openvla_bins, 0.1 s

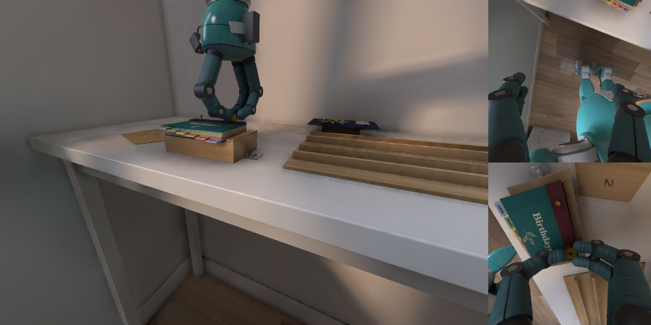R -19 -69 299, 1 94 35, 61 -28 74, 8, tips 0 -14 130, 12 13 131, -12 11 131. L -210 -148 77, 0 94 35, 98 7 -20, 126, tips 0 75 145, 12 -74 147, -12 -74 147. Base. Camera 93, 0 -94 -35

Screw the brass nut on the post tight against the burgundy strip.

128 128 128 126 97 116 28 128 126 128 128 129 128 128 129 128 128 128 128 128 128 128 255 128 128 128 128 128 128 128 128 128 128 128 128
